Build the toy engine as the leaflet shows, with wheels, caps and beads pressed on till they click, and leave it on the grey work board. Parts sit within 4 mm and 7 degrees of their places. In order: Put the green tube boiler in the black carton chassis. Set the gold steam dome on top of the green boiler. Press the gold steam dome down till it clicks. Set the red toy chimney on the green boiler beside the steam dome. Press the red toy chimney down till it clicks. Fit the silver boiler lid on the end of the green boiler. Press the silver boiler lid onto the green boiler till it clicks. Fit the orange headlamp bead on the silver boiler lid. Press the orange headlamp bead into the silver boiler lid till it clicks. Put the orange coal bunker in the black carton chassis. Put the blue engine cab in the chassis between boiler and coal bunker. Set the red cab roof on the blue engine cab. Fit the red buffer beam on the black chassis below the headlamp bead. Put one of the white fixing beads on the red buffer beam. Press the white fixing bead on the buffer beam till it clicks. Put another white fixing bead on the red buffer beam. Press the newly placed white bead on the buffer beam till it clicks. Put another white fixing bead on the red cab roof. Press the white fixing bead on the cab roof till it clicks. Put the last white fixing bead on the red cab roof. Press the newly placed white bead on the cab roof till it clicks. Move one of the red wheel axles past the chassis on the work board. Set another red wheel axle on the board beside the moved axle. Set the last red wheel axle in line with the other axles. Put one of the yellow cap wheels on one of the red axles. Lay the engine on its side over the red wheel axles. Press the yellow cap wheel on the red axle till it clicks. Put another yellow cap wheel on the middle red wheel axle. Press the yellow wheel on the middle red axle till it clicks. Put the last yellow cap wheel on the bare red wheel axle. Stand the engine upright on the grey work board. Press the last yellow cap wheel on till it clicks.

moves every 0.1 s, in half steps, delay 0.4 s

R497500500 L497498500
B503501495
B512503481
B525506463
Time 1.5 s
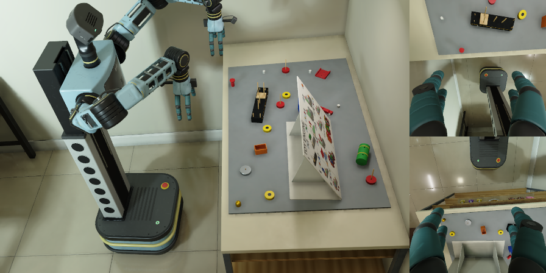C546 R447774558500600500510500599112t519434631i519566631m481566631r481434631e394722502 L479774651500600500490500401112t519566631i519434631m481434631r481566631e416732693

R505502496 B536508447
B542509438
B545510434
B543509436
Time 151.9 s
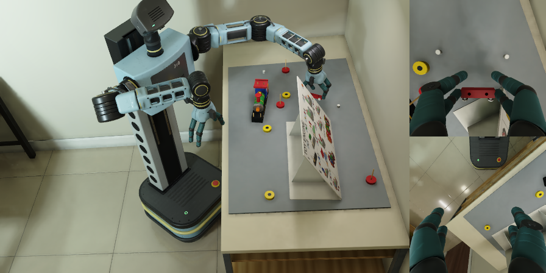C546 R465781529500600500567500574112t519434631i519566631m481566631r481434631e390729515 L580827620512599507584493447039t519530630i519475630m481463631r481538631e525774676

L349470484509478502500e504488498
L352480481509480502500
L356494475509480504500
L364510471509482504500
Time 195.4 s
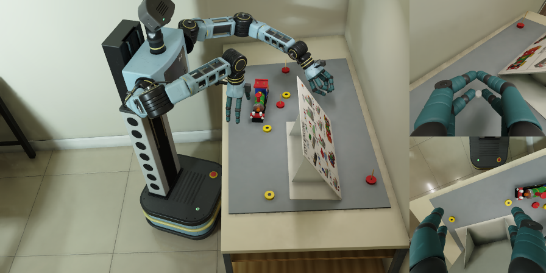C546 R495781555500600500537500593112t519434631i519566631m481566631r481434631e429729516 L592827621552564444427500432000t519504631i519492631m481489631r481514631e505784702

L365464534500536503500
L365468534500536503500
L364472535500538500500
L364476535500538500500
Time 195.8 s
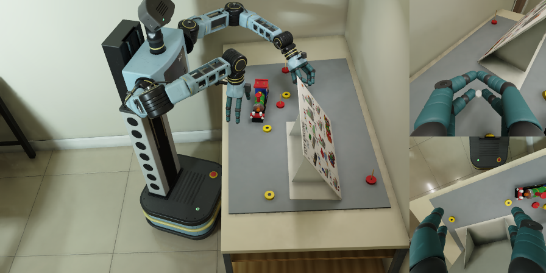C546 R496781555500600500537500593112t519434631i519566631m481566631r481434631e429729516 L571819626541564435415501447000t519505631i519492631m481489631r481514631e496778718

L364482535499540502500
L369492532500540503500
L386506529500538503500
L408516523500534503500t500498499
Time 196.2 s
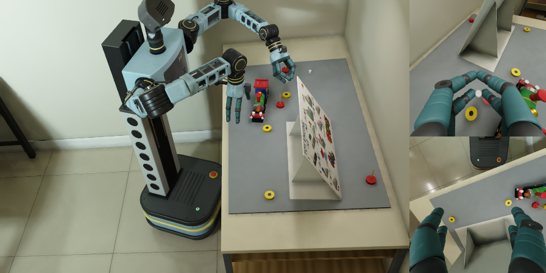C546 R496781555500600500537500593112t519434631i519566631m481566631r481434631e429729516 L549814632528564429407500463000t519505631i519492631m481489631r481514631e484774729

L436522515499526502500
L461522508499518502500
L480514503500512500500
hold
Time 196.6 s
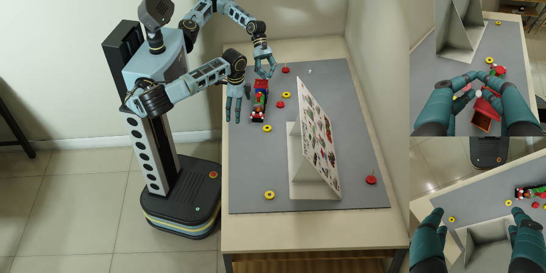C546 R495781555500600500537500593112t519434631i519566631m481566631r481434631e430729516 L528812637513564425401501483000t519505631i519492631m481489631r481514631e472769737

hold
L497500500
hold
hold
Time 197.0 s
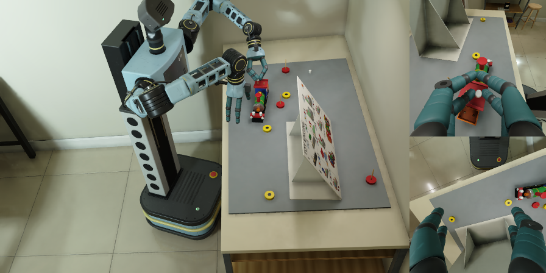C546 R496781555500600500537500593112t519434631i519566631m481566631r481434631e430729516 L520816639504564423400500495000t519505631i519492631m481489631r481514631e468767738

hold
Li500503499
hold
hold
Li500503498
hold
L498500499
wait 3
L500498497
hold
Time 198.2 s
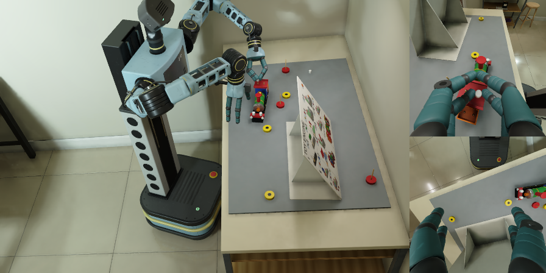C546 R496781555500600500537500593112t519434631i519566631m481566631r481434631e430729516 L520816639502564424400500497000t519505631i519491630m481489631r481514631e468767738

L499500494
L499502494
L498508496
L498514499
L498516499
L498514499
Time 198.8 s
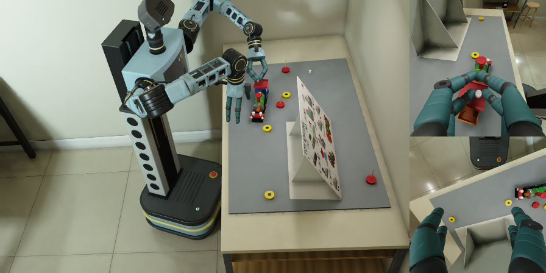C546 R496781555500600500537500593112t519434631i519566631m481566631r481434631e430729516 L520816639502565424400500497000t519505631i519491630m481489631r481514631e469768738

L497510500
hold
hold
hold
